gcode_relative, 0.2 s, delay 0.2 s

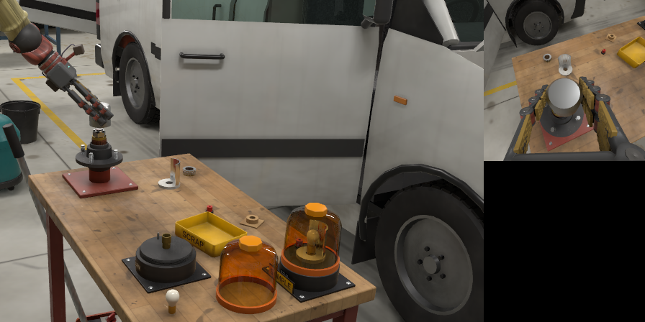R 500 231 219, 70 -7 -71, -10 -100 0, 56. Camera 378 -1473 723, 28 89 -35, 96 -27 7

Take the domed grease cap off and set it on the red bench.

G91 G1 X6.3 Y-38.7 Z-25.8 A0.2 B0.1 C-1.7 S29.6
